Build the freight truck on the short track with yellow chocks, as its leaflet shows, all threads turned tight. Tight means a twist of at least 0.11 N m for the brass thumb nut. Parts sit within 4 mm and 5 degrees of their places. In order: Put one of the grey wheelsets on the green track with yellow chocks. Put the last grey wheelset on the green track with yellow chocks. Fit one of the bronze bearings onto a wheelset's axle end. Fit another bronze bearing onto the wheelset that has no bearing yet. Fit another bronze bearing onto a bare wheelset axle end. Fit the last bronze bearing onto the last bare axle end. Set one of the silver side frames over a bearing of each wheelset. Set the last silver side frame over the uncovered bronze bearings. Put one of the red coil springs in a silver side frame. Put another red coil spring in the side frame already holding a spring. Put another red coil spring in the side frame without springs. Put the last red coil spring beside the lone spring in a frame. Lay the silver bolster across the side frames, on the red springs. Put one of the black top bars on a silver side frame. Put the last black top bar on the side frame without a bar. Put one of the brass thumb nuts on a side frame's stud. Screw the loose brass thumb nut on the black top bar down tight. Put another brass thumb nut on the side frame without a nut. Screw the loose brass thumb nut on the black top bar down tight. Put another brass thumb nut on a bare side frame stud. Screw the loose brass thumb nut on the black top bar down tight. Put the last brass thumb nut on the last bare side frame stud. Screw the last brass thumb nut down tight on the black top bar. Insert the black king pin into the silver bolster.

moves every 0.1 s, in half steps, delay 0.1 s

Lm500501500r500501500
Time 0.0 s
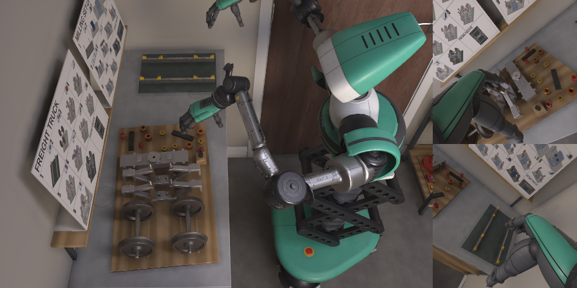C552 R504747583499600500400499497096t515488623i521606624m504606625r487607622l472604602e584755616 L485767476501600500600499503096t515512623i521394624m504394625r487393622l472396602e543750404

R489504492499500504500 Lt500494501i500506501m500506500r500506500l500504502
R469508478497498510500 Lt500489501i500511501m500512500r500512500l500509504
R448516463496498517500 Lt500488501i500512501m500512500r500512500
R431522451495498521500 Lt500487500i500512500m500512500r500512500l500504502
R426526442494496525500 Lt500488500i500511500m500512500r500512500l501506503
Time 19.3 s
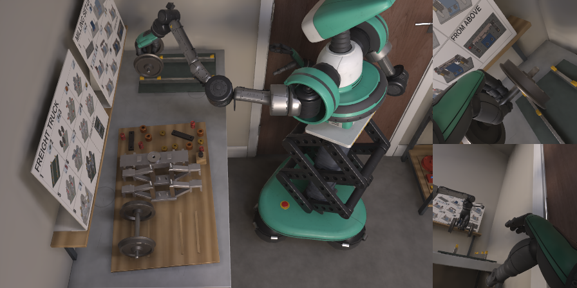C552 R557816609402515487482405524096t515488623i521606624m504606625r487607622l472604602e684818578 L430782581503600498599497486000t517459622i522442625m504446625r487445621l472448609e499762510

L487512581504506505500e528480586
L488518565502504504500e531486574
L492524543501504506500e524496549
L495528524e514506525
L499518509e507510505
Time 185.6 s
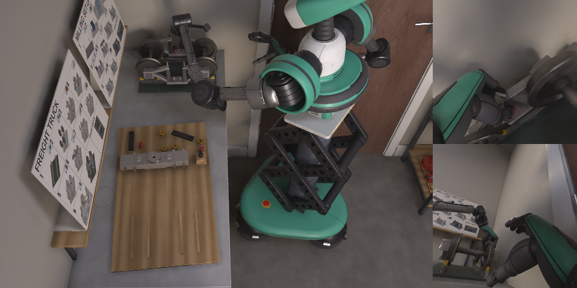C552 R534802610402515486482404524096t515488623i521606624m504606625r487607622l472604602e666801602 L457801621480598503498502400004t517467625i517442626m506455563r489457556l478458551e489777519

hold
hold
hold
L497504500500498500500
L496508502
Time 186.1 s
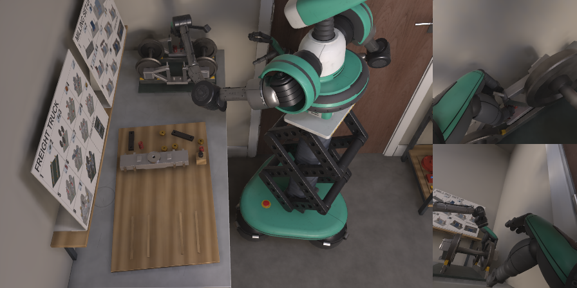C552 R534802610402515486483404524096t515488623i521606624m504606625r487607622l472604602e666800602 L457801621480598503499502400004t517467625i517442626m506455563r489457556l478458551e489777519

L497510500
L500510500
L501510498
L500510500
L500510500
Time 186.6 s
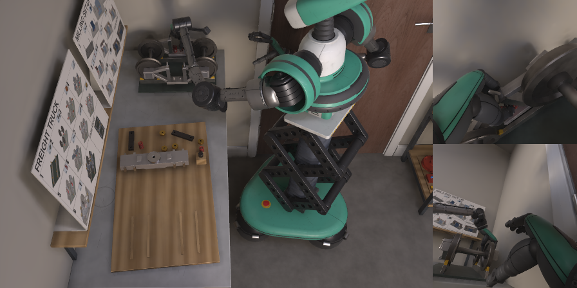C552 R534802610402515486483404524096t515488623i521606624m504606625r487607622l472604602e666801602 L457804621480598502499502400004t517467625i517442626m506455563r489457556l478458551e489778519

L500510500
L500506500
hold
hold
Lt500492498i500509497
Lt500501500i500501500
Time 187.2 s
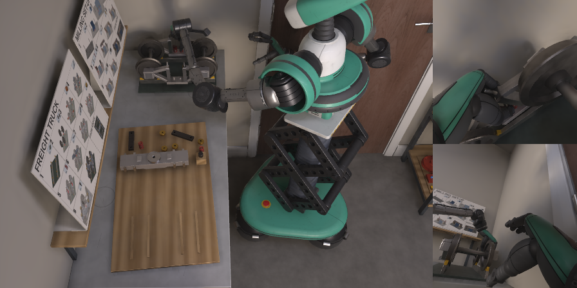C552 R534802610402514486483404524096t515488623i521606624m504606625r487607622l472604602e666801602 L457806621480598503499502400004t517467625i517441626m506455563r489457556l478458551e489779518

Li500499500
Lt500501500i501498500
Lt500502500i500498500
Lt500503500i500498500
Lt499507499i499492499m500502503r500501504l500501503
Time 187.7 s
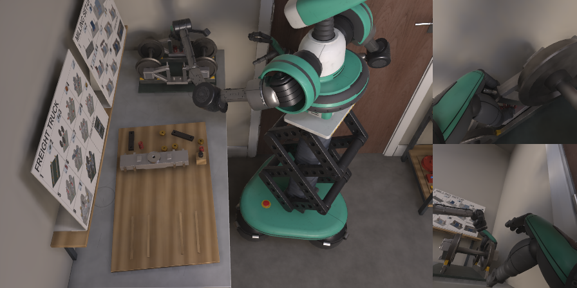C552 R534802610402515486483404524096t515488623i521606624m504606625r487607622l472604602e666801602 L457806621480598502499502400008t517470625i517439626m506455563r489457556l478458551e489779518

Lt499504499i499493499m500501504
Lt499502500m500501508r500502507l501502506
Li499499500l500501503
L500486500m500500506r500500503l501502503
L500464500t499500500m500500502r500500502l501501503
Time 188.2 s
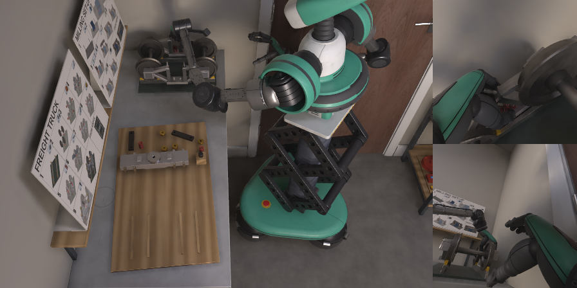C552 R534802610402515486482404524096t515488623i521606624m504606625r487607622l472604602e666801602 L457805621480598502499502400015t516475625i516432625m506457572r490460563l478460556e489778519

L502444501m500500502r500500502e490472503
L503434500
L500428497500498500500r500500502l500500501
L501430496500498500500m500500501
L495444477499494504500
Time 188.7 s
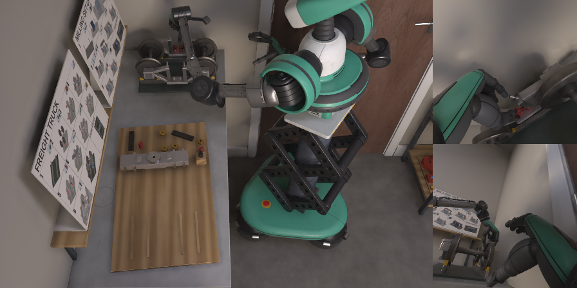C552 R534802610402515486483404524096t515488623i521606624m504606625r487607622l472604602e666800602 L457788620480598503500503400015t515475624i515432625m506457574r490460566l479461559e487770520

L484468442497488510500
L476484417498482516500
L472492404497478518500
L472494402494476518500
L474496401494474518500
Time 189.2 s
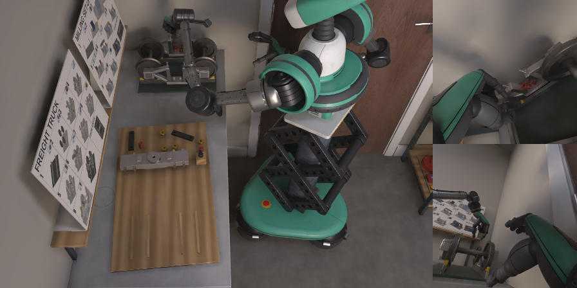C552 R534802610402515486483404524096t515488623i521606624m504606625r487607622l472604602e666800602 L450782599466594496517502401015t515475624i515432625m506457574r490460566l479461559e484772502

L479498402495474514500
L481500398493472510500
L481502398493470507500e507488424
L484504398494468505500e510484426
L486508399492466504500e512486430
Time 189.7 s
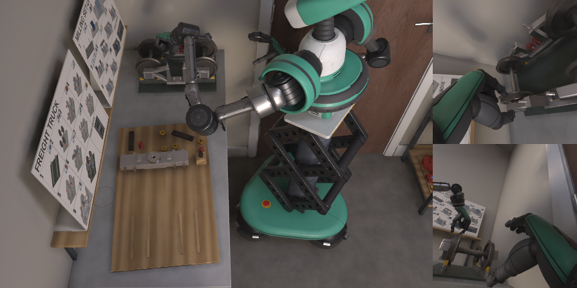C552 R534802610402515486482404524096t515488623i521606624m504606625r487607622l472604602e666800602 L445782571460590481542500409015t515475624i515432625m506457574r490460566l479461559e485770480

L484512401491466506500
L479516402489468509500
L475518404487468511500
L472522404486470512500
L471524406485472514500
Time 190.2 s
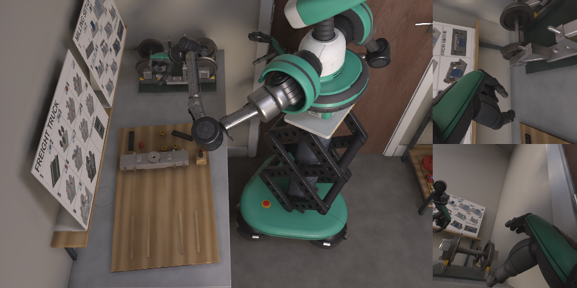C552 R534802610402515486483404524096t515488623i521606624m504606625r487607622l472604602e666800602 L438787543461583461568498426015t515475624i515432625m506457574r490460566l479461559e491766463

L471526406488472514500
L474528405490472510500
L474530405494472505500
L474530405498472503500
L474528405502474501500
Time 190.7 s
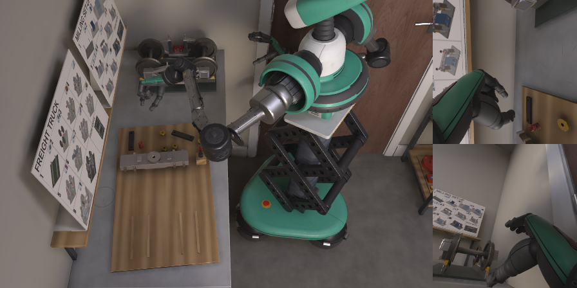C552 R534802610402515486483404524096t515488623i521606624m504606625r487607622l472604602e666800602 L431795516467577446585499447015t515475624i515432625m506457574r490460566l479461559e498758450

L474528405503474500500
L478534416501476498500
L483540434500482500500
L488538458502488501500
L494534481
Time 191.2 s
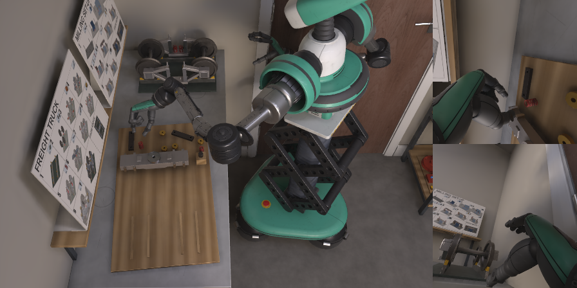C552 R534802610402515486483404524096t515488623i521606624m504606625r487607622l472604602e666800602 L426804496478578442593500464015t515475624i515432625m506457574r490460566l479461559e503750444

L501524496
L502510501
hold
hold
hold
L501514498498498499500
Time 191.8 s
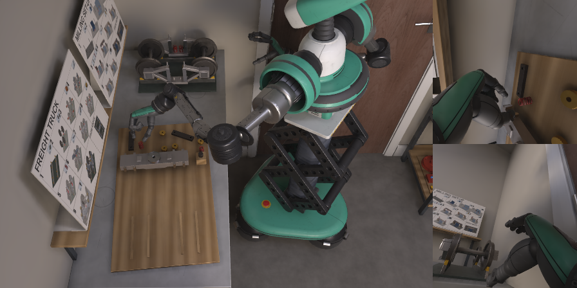C552 R534802610402515486483404524096t515488623i521606624m504606625r487607622l472604602e666800602 L426807496478578442594500465015t515475624i515432625m506457574r490460566l479461559e503750444

L501530498
L500534500
L500528500
L500520500
L500514500
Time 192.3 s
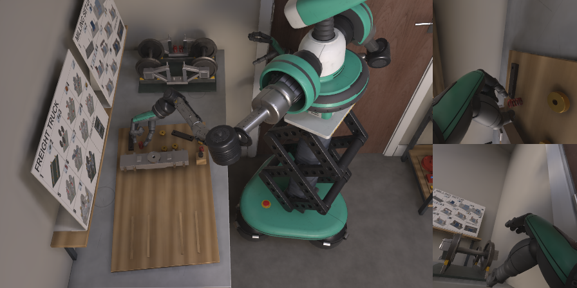C552 R534802610402515486482404524096t515488623i521606624m504606625r487607622l472604602e666800602 L426815495479578441594499465015t515475624i515432625m506457574r490460566l479461559e502754445

hold
hold
hold
L501500498t500495500i500505500
hold
L500500500t500495500i500505500
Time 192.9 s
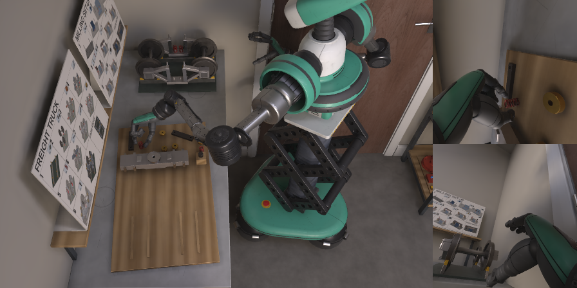C552 R534802610402515486483404524096t515488623i521606624m504606625r487607622l472604602e666800602 L426816495479578441594499465010t515471625i515435626m506457574r490460566l479461559e502754445

Lt500495500i500506500
Lt500495500i500505500
Lt500495500i501506500
Lt500497499i500504499
Lt501491497i502510497m500500498r500500498l500499498
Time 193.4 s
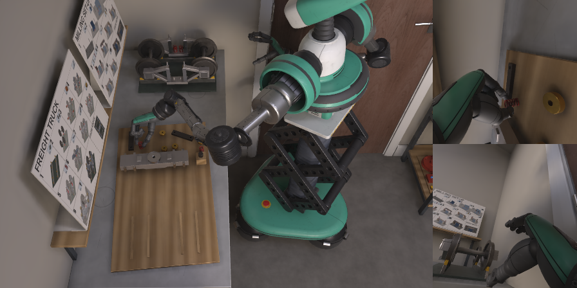C552 R534802610402515486483404524096t515488623i521606624m504606625r487607622l472604602e666800602 L426816495479578441594499465004t515467625i516440626m506457574r490460566l479461559e502754445

Lt502485495i503515494m500500497r500500497l501500497
Lt502484494i503515494m500500497l501499497
L502488501t501483494i502516494m500500497r500500497l501499497
L502470504500502500500m500500497r500500497
L505452513500506500500t502484495m500500497l500500498
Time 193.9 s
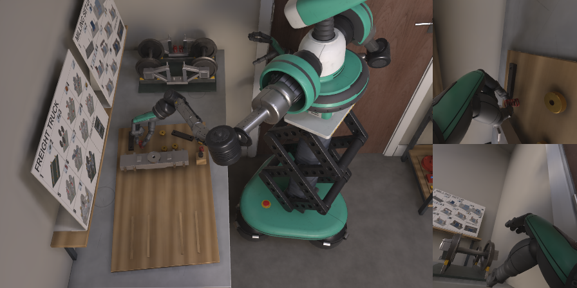C552 R534802610402515486482404524096t515488623i521606624m504606625r487607622l472604602e666800602 L426813496478578441594499465002t514466624i516441625m507457570r490459562l479460555e502753445

L512442531497514500500m500500497r500500497l500500498
L518436547494520498500
L522430559494524498500m500500497r500499497l500499498
L524426566493528500500
L526424567491530499500m500500497r500499498l500499498
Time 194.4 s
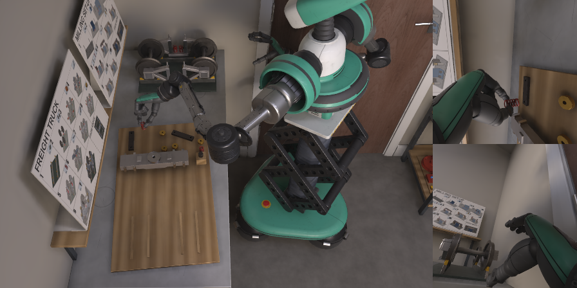C552 R534802610402515486483404524096t515488623i521606624m504606625r487607622l472604602e666800602 L430795509467575443585497447003t515466624i516441625m507456566r490459558l478459552e501752446

L526426567493530500500
L528432571494530501500e478514524
L533448578499532502500m500499499r500499499e478516528
L539466584503534502500e480520528
L542484586508534503500
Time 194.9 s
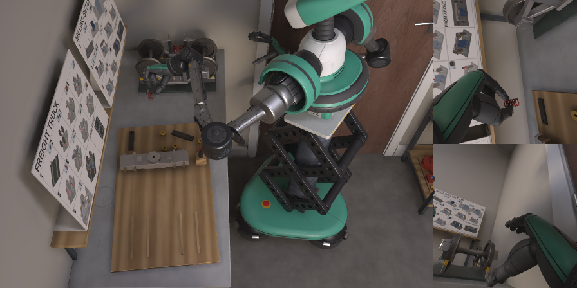C552 R534802610402515486483404524096t515488623i521606624m504606625r487607622l472604602e666800602 L439779530450573453565496424003t515466624i516441625m507456563r490458557l478459551e496757453

L541492588508534503500
L537500590507534500500
L531504591507534497500
L529504591507534497500
L527504593505534496500
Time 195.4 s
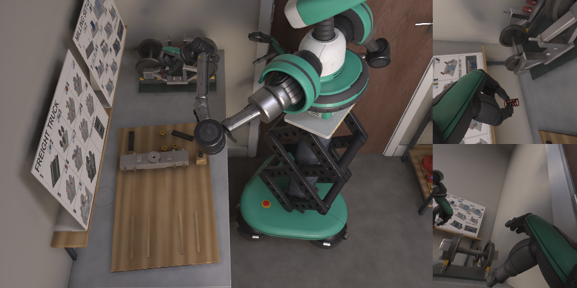C552 R534802610402515486483404524096t515488623i521606624m504606625r487607622l472604602e666800602 L448779556439575476537501407003t515466624i516441625m507455563r490458556l478459551e490766464

L524502591503534495500
L519498587501532496500
L513510568500524497500
L507532542501516498500
L504548518501508498500
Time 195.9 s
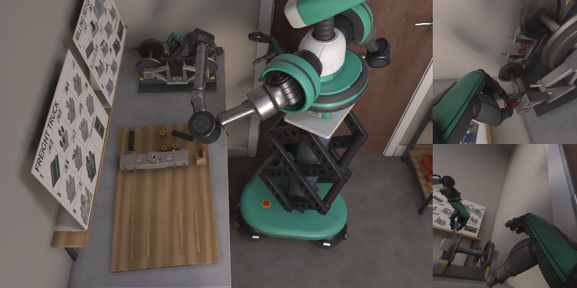C552 R534802610402515486483404524096t515488623i521606624m504606625r487607622l472604602e666800602 L453782577437578492513501401003t515466624i516441625m507455563r490458556l478459551e487772477

L502556504
L500552500
L498544499
L498536499e505504489
L500532500e504502491
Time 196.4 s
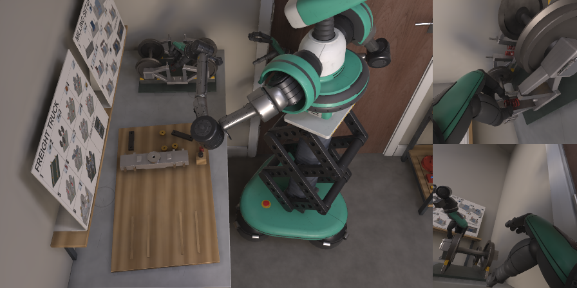C552 R534802610402515486482404524096t515488623i521606624m504606625r487607622l472604602e666800602 L453795577438578493512501401003t515466624i516441625m507455563r490458556l478459551e489775475

L500530500
L501528498
L501520498t504483495r500499499
hold
hold
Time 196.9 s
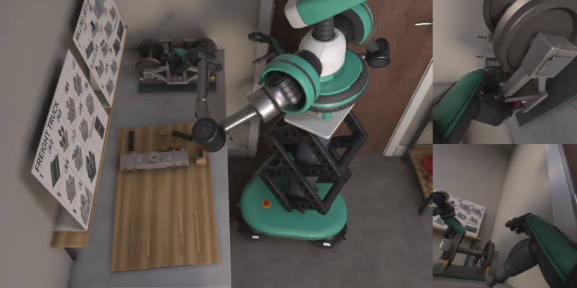C552 R534802610402515486482404524096t515488623i521606624m504606625r487607622l472604602e666800602 L453801577438578493513501401003t516466624i516441626m507455563r490457556l478459551e490777473

hold
L499504502t501484494
L499508502
L499510502
L500510500
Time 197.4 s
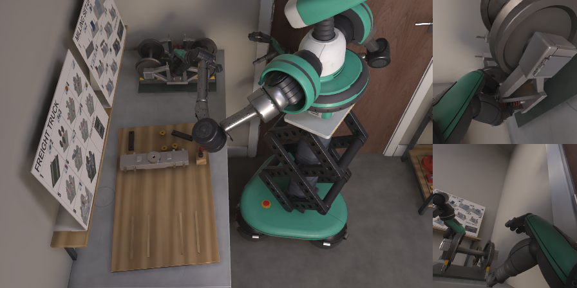C552 R534802610402515486483404524096t515488623i521606624m504606625r487607622l472604602e666800602 L453803577438578493513501401003t516466624i516441626m507455563r490457556l478459551e490777473

L500510500
L500510500
L500512500
L500510500
L500506500
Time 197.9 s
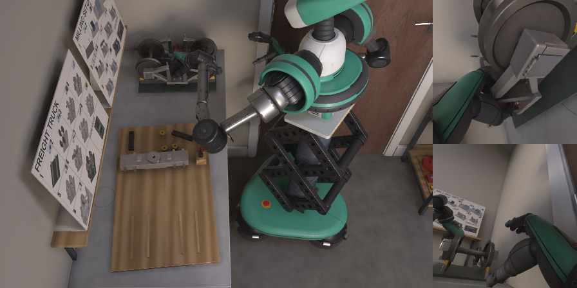C552 R534802610402515486483404524096t515488623i521606624m504606625r487607622l472604602e666800602 L453806577438578493513501401003t516466624i516441626m507455563r490457556l478459551e491778473

hold
hold
Lt500488497i502513496
Lt500496499i501504499
Lt500501500i500499500
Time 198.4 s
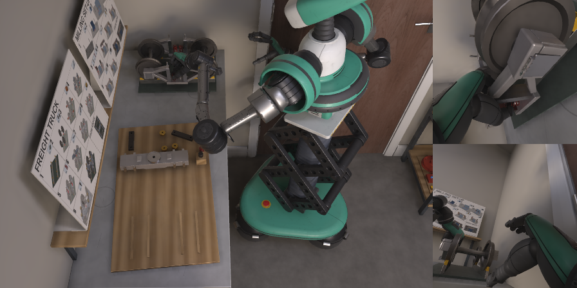C552 R534802610402515486483404524096t515488623i521606624m504606625r487607622l472604602e666800602 L453806577438578493513501401004t515467624i516441626m507455563r490457556l478459551e491778473

Lt501501500
Lt501501500i500498500
Lt501502500i500498500
Lt500506500i499494500m500500502r500501501l500501501
Lt499506500i499494500m500501505r500501502l501502503
Lt499504500m500501504r500502506l501502505
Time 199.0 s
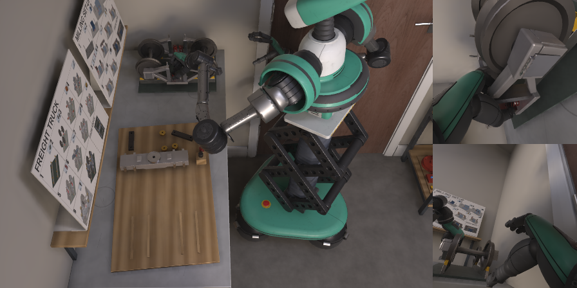C552 R534802610402515486483404524096t515488623i521606624m504606625r487607622l472604602e666800602 L453806577438578493513501401009t516470625i516437626m507455564r490457556l478459551e491778473

Lm499501507r500501504
Lr500503504
Lm500500505r500502503l500500502
L502496501r500501503
L502478501l500500502
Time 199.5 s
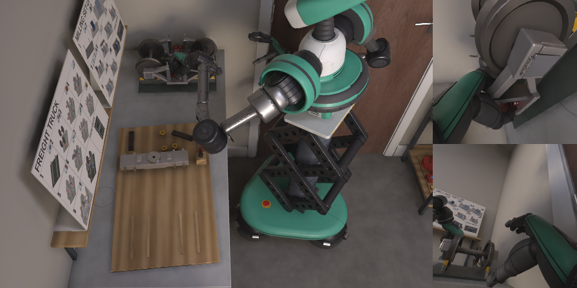C552 R534802610402515486483404524096t515488623i521606624m504606625r487607622l472604602e666800602 L453806577438578493513501401015t515474625i515432626m506457573r490461563l479461557e491778473

L500456500m500500501r500500502
L500444500r500500502l500500502
L500438500r500499501
L501438498r500499501
L501442498
